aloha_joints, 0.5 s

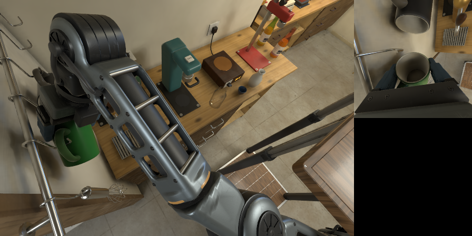R joints 45 117 85 35 108 101 10, 727 -622 1397, 51 -12 -85, -86 -15 -49, 79. Torso joints 373. Camera 626 -390 1749, -29 -32 -90, -83 55 8
[0.778, 2.033, 1.488, 0.604, 1.885, 1.757, 0.167, 0.84, 0.373]

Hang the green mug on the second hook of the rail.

[0.738, 2.014, 1.482, 0.689, 1.878, 1.755, 0.117, 0.74, 0.373]
